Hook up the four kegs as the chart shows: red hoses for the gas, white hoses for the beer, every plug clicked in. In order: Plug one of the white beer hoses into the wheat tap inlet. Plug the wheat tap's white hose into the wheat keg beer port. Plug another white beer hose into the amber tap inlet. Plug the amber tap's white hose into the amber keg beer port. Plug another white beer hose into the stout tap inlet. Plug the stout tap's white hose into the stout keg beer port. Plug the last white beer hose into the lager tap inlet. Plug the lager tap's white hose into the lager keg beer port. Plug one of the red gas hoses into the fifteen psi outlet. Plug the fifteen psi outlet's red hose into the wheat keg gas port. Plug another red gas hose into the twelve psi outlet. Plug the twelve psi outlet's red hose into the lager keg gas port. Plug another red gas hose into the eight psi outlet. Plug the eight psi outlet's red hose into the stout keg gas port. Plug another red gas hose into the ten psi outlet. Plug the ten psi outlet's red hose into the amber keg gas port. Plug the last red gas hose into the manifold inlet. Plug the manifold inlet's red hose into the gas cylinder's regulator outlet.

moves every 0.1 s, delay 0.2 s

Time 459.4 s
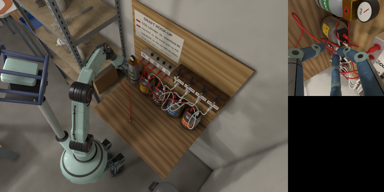C561 R466770462550586512585449513020t500466646i509505647m491505647e418706370

R480533487483472509500
R481534485483473510500
R482535484484473510500
R484536483485473510500
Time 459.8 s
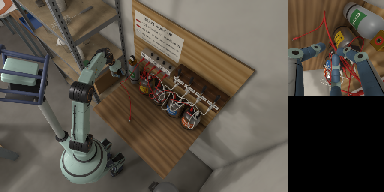C561 R457784456535594506575469558020t500466646i509505647m491505647e418706370

R485537481485472511500
R486537480486473512500
R488537480488474513500
R489538478488473514500
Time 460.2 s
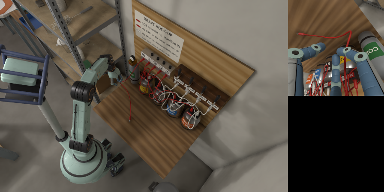C561 R449800448520598495548495588020t500466646i509505647m491505647e419707372

R491536478489473514500
R493535477490472514500
R495534476492472514500
R498533476493473514500
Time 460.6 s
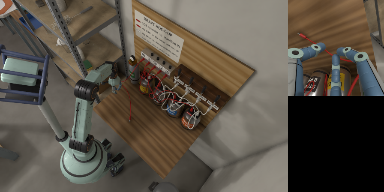C561 R444818437502598481502519598020t500466646i509505647m491505647e423711377

R501532476494473514500
R505529474494473514500
R509526472495472514500
R514523470496472514500
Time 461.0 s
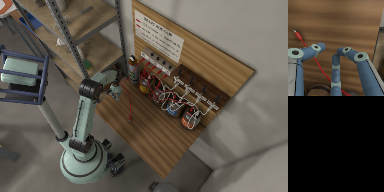C561 R443830427492596472464523590020t500466646i509505647m491505647e426715380

R519519468497472514500
R523513468499472513500
R527509468500471512500
R529505469500471511500
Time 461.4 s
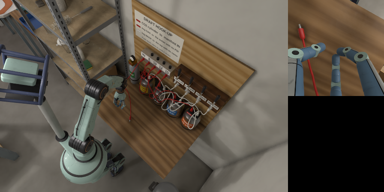C561 R450839414486592462426515566020t500466646i509505647m491505647e433719382

R531503471501470510500
R530505475502472509500
R527510479501475507500
R517518487500484504500
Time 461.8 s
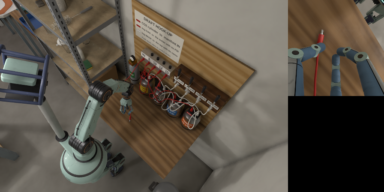C561 R463842401487590458404500529020t500466646i509505647m491505647e439720379

R506523496500494501500
R501517500500498500500
hold
hold
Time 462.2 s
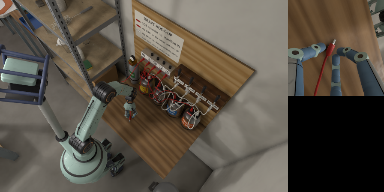C561 R469849396490590457401494510020t500466646i509505647m491505647e444723380

hold
R496506502494501500500
R493512504488501501500
R495514504490500501500
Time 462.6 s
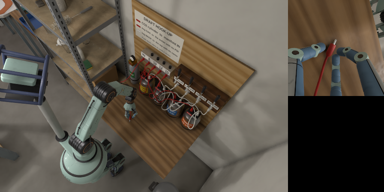C561 R469850396490589456401494509020t500466646i509505647m491505647e444724381

R499512502
R500509499
R500506499
R500504500
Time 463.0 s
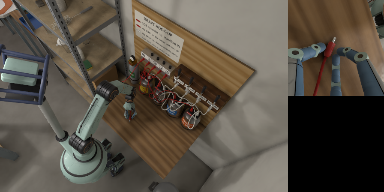C561 R467855397489584446401494510020t500466646i509505647m491505647e446732388

hold
Rm498501501
Rm497501502
Rt500505500i495497500m503498501
R500502500
Rt500505500m503498500
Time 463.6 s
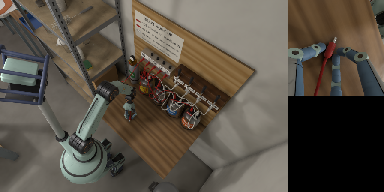C561 R467856397490584446401494510019t500467646i509505647m493505646e446733388

Rt500505500
Rt500505500
Rt500505500
Rt500504499i491496496m505497497
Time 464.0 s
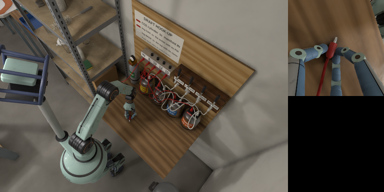C561 R467856397490584446401495510012t500472647i508503648m495503647e446733388

Rt500512495i480490487m516490489
Rt500520490i471485477m525485479
Rt500523489i469484473m528484475
Rm528484476
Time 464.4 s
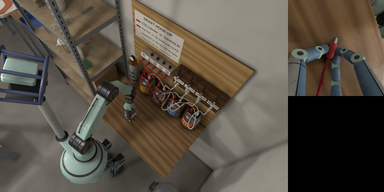C561 R467856397490584446401495510008t500475646i506502648m495502646e446733388

hold
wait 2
R500488503t500528485i464481464m534481466
R499475508500502501500t500529483i462480461m536480463
R492470515501509500500t500524488i467483470m531483472
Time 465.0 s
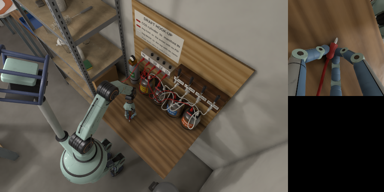C561 R467857397490584446401495510007t500476646i505501647m496502646e446733388

R484472520502518500500t500521490i470485475m527485477
R477481523503526501500t500524488i467483470m530483472
R472490524502532501500t500527486i464481466m533481468
R472494525501534501500t500529484i462480461m536480463
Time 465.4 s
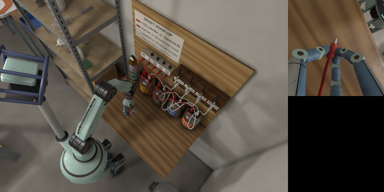C561 R464845403483585449403494523007t500476645i505502647m496502646e443727385

R473494526501535502500
R474492528501536502500
R476490529500536501500
R479488529500536501500
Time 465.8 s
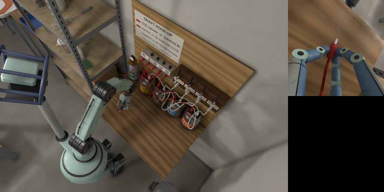C561 R451842414461585465425493566006t500477645i505501647m496502646e442726384

R482485529500536501500
R486483528499536500500
R489481526498535500500
R493480524498535500500
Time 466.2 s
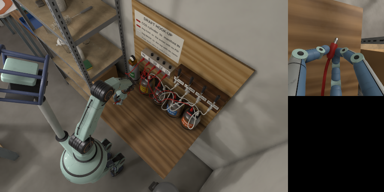C561 R441836427449585489469494595006t500477645i505501647m496502646e440722381

R496479523498535500500
R499479521497535500500
R500479519497534500500t500527485i464481464m534481466
R502479517497533499500t500522489i469484472m529484474
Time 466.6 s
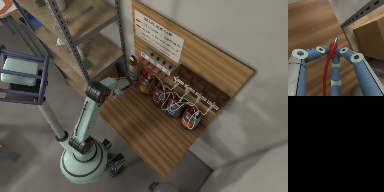C561 R438828439450586512520498598006t500477645i505501647m496502646e436715376

R503478516498533499500t500525487i466482468m532482470
R504478515498533499500t500522489i469484472m529484474
R506479514498532499500t500521490i469484474m528484476
R506480513499530499500t500524488i467483470m530483472
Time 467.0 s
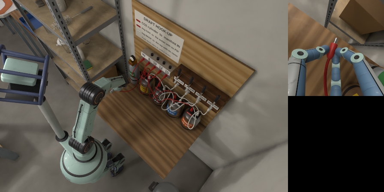C561 R439819447463588531565501576007t500476645i505501647m496502646e430709369

R506480511499528499500t500527486i464481466m533481468
R506480510500528499500t500524488i467483470m531483472
R507481509501526499500t500526486i464481466m533481468
R507483507501523499500t500529484i462480461m536480463
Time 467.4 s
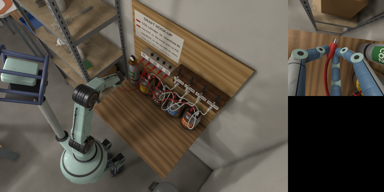C561 R442810453481589541592502539007t500477645i505501647m496502646e424704363

R506484507501522499500t500527485i464481464m534481466
R506484507502521499500t500521489i469484473m528484475
R505485506502520499500t500520491i470485475m527485477
R506485505502520499500
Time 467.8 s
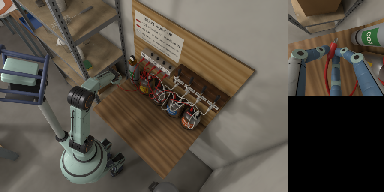C561 R446802457498589546600500504006t500477645i505501647m496502646e420701358

R506484505503519499500t500521490
R506485505503518499500
R505486504503518499500
R506486504504519499500
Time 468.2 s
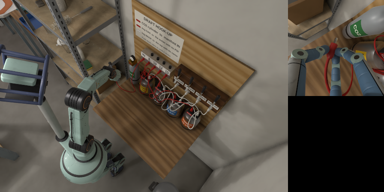C561 R449796459513587547597499475007t500476645i506501647m496502646e418700356

R506485504505519499500
R506485504506519498500
R508487505506518497500
R515492513505515498500
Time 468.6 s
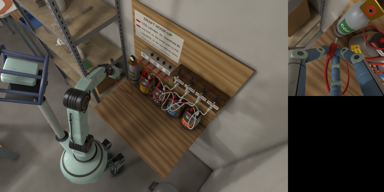C561 R452789461528584547587499450007t500476645i506501647m496502646e416699355

R522498522505512498500
R523503524503507499500
R519506520t500524488i467483470m531483472
R512505511t500523488i468483471m530483473
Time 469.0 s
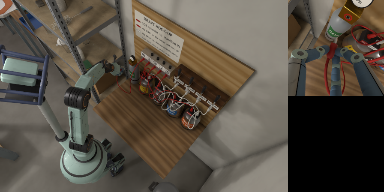C561 R458785467541579546573502432007t500476645i506501647m496502646e417701360

Rt500521490i470484474m527485476
hold
hold
hold
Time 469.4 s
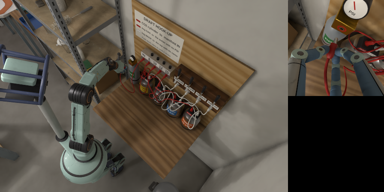C561 R464787472542579545572502430007t500476645i506501647m496502646e419704366

hold
hold
hold
hold
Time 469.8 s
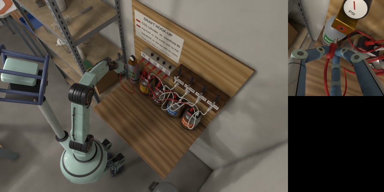C561 R464787472542579545572502430007t500476645i506501647m496502646e419704365

hold
R502500503501501500500
R505500505
R506501506501501500500
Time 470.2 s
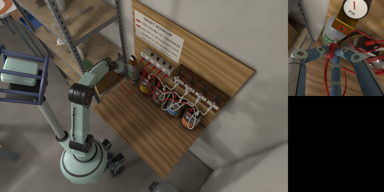C561 R464787472542579545572502430007t500476645i506501647m496502646e419704365

R506501506502501500500
R506500506502501500500
R506500505501502500500
R505500505
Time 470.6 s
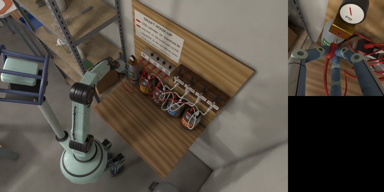C561 R466788475543578547571504429007t500476645i506501647m496502646e420705367

R504500504
R503500503
R502500503
hold
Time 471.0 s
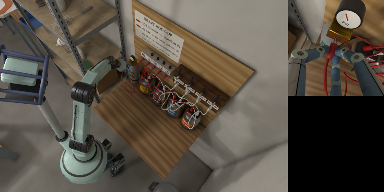C561 R468788477543577546569504428007t500476645i506501647m496502646e420706369

hold
Rt500524488i467483470m531483472
Rt500527485i464481465m533481467
R501501501t500529484i462480461m536480463
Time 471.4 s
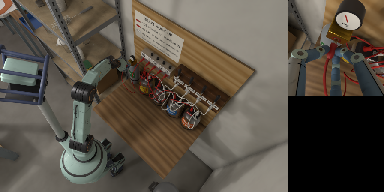C561 R468787477543577546569504428007t500476645i506501647m496502646e421707370

R503501503
R505500505
R506500506
R507501507t500529484
